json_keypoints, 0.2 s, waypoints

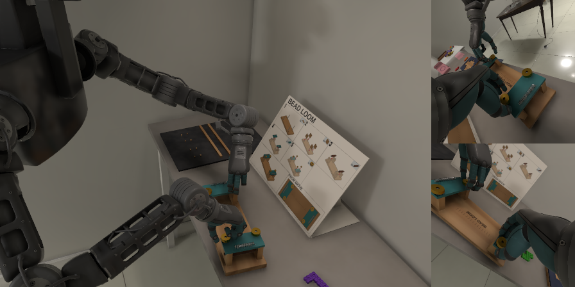R 522 -107 96, 0 0 -100, 85 53 0, 35, tips 15 22 124, 23 72 126, 6 72 126, -10 40 66. L 526 109 96, -1 2 -100, -3 100 2, 36, tips 15 -21 124, 23 -72 125, 6 -72 125, -10 -40 66. Base. Camera 586 -791 866, -11 82 -56, 99 14 0
{"right": {"points": [522.2, -106.5, 216.3, 498.2, -121.4, 96.4, 545.2, -92.3, 96.1], "thumb": [15.2, 21.8, 124.3], "index": [23.5, 72.0, 125.8], "middle": [6.3, 72.0, 125.7], "ring": [-10.0, 40.0, 65.6]}, "left": {"points": [527.1, 107.5, 215.8, 525.1, 137.3, 96.3, 526.6, 81.5, 95.4], "thumb": [15.1, -21.2, 124.3], "index": [23.4, -72.2, 125.3], "middle": [5.8, -71.9, 125.2], "ring": [-10.0, -40.4, 65.8]}, "base": [0.0, 0.0, 0.000]}

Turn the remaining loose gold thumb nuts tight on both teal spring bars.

{"right": {"points": [523.2, -106.6, 217.5, 508.0, -129.5, 97.5, 537.2, -82.8, 97.5], "thumb": [15.1, 21.9, 124.3], "index": [23.4, 71.8, 125.8], "middle": [6.3, 72.8, 125.8], "ring": [-10.0, 39.9, 65.7]}, "left": {"points": [526.9, 107.2, 216.2, 513.0, 133.7, 96.7, 539.0, 84.3, 95.8], "thumb": [15.4, -21.1, 124.3], "index": [23.3, -72.0, 125.2], "middle": [5.8, -71.8, 125.2], "ring": [-10.0, -40.4, 65.9]}}
